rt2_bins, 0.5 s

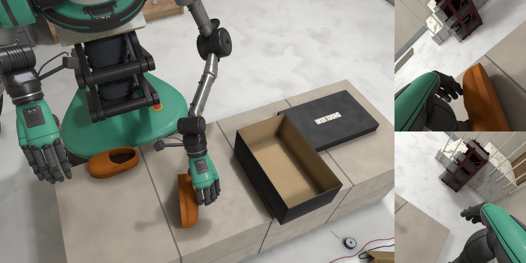R 540 -193 369, 0 0 -100, 100 1 0, 96, tips 15 -12 123, 21 106 124, 4 106 125, -13 107 122, -28 104 102. L 598 116 71, 0 0 -100, -100 6 0, 48, tips 15 -16 125, 21 -79 126, 4 -78 125, -12 -79 121, -27 -81 109. Camera 1048 -70 985, -57 23 -78, 38 92 0

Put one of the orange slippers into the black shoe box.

0 128 128 128 128 128 128 0 128 128 128 128 128 128 128 128 128 128 128 128 128 128 128 128 121 149 128 128 128 128 128 128 128 128 128 128 128 128 128 128 128 128 128 128 128
